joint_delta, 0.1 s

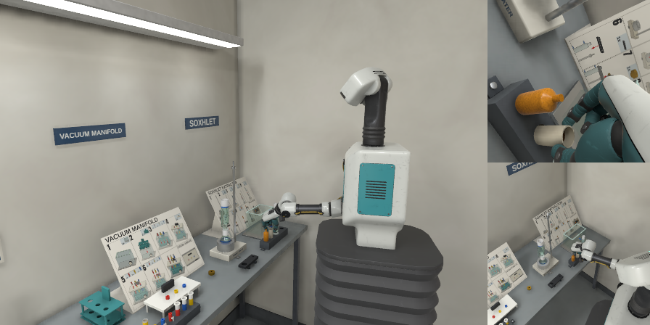R joints -4 42 88 19 -47 1, 425 -551 82, 0 -37 -93, 100 0 0, 12, tips 15 27 124, 15 63 126, 6 44 71, -10 40 63, -21 39 57. Torso joints 455. Base. Camera 90 1046 766, 28 -94 -19, -96 -29 -1

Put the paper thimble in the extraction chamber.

R485534540516476526488t501503499i500497499m500500501r500500500l500500500 B500500500
